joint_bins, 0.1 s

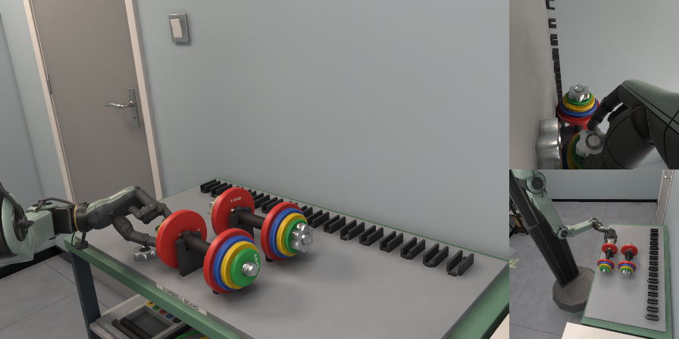R joints -92 1 73 -88 -97 58, 322 321 83, 75 -52 -41, 66 53 53, 25, tips 9 21 148, 26 77 149, 8 54 75, -14 51 67. Torso joints 767. Base. Camera 387 -696 554, 13 93 -33, 98 -17 -8

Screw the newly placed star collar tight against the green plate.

127 127 130 128 127 127 54 128 128 128 128 129 128 128 128 128 128 128 128 128 128 128 128
